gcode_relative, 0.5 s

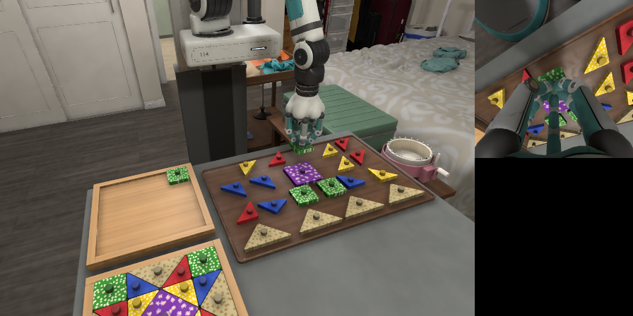R 452 178 74, 0 0 -100, 98 22 0, 10, tips 0 -12 146, 12 -4 147, 8 11 147, -8 11 146, -11 -3 147. Base. Camera 1124 -172 537, -80 18 -58, 25 97 -4

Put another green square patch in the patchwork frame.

G91 G1 X50.7 Y-103.2 Z12.5 A0.0 B-0.2 C0.0 S0.0
